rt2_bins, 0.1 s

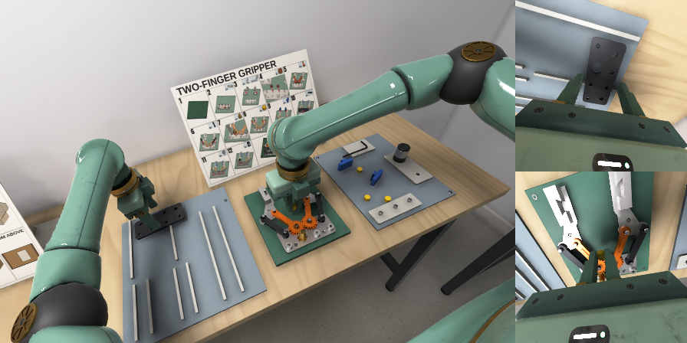R 477 3 57, -1 -1 -100, -2 -100 1, 14. L 625 336 42, 0 -11 -99, 100 0 0, 64. Base. Camera 161 178 556, 67 -20 -72, -39 -92 -10

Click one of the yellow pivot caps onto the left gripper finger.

0 132 143 128 129 127 130 254 128 128 128 128 128 128 107 128 128 128
